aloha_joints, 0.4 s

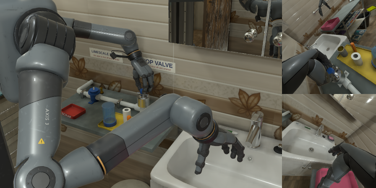R joints -32 35 15 131 38 -63 4, 389 -425 215, 0 1 -100, 100 0 0, 96, tips 17 -13 122, 29 106 123, 6 107 125, -18 107 121. L joints 40 50 -54 82 97 -56 -63, 567 183 126, 0 1 -100, -10 99 0, 18, tips 17 -28 123, 25 -63 124, 6 -63 124, -13 -40 66. Torso joints 910. Base. Camera -158 -917 819, 48 74 -48, 82 -57 -5
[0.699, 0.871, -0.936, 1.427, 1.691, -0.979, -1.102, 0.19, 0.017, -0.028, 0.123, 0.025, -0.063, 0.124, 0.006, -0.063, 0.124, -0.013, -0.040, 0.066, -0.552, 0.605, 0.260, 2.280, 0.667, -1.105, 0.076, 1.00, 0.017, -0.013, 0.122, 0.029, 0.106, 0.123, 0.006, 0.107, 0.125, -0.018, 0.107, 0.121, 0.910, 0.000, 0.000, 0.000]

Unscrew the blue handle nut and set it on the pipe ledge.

[0.473, 0.916, -0.867, 1.691, 1.078, -0.723, -0.201, 0.01, 0.020, -0.053, 0.114, 0.024, -0.051, 0.120, 0.006, -0.052, 0.119, -0.013, -0.040, 0.062, -0.550, 0.606, 0.259, 2.278, 0.668, -1.105, 0.076, 1.00, 0.017, -0.013, 0.122, 0.029, 0.106, 0.124, 0.006, 0.107, 0.125, -0.018, 0.107, 0.121, 0.910, 0.000, 0.000, 0.000]
